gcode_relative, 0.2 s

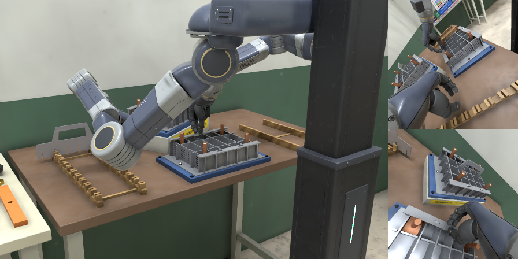R 443 0 88, -9 -2 -100, 98 -15 -8, 4, tips 14 39 123, 24 55 124, 7 60 125, -10 43 56, -22 41 51. L 459 270 77, 0 0 -100, 0 100 0, 19, tips 15 -30 124, 24 -64 125, 6 -64 125, -10 -41 66, -21 -39 59. Base. Camera -650 766 505, 79 -54 -30, -56 -83 0

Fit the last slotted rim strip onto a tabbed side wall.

T1 G91 G1 X-0.6 Y-0.5 Z-3.0 A0.3 B-4.4 C0.0 S0.0
T2 G91 G1 X0.0 Y0.0 Z0.0 A0.0 B0.0 C0.0 S18.9
